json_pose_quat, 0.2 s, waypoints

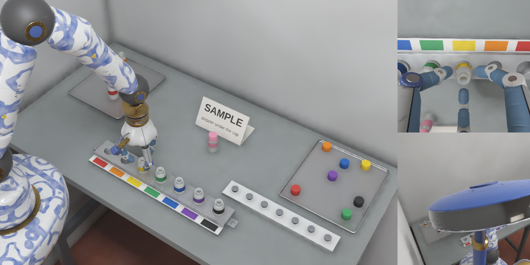R 393 -143 65, 0 0 -100, 50 87 0, 40, tips 0 -28 146, 25 14 146, -24 14 146. Base. Camera -286 -795 1134, 57 39 -72, 56 -83 0
{"arm": {"position": [0.393, -0.143, 0.065], "rotation": [0.000, -0.257, -0.966, -0.001], "gripper": 0.040, "thumb": [0.000, -0.028, 0.146], "index": [0.025, 0.014, 0.146], "middle": [-0.024, 0.014, 0.146]}, "base": [0.000, 0.000, 0.000]}

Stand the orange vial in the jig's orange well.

{"arm": {"position": [0.398, -0.136, 0.111], "rotation": [0.001, -0.257, -0.966, -0.001], "gripper": 0.042, "thumb": [0.000, -0.029, 0.146], "middle": [-0.025, 0.014, 0.146]}}
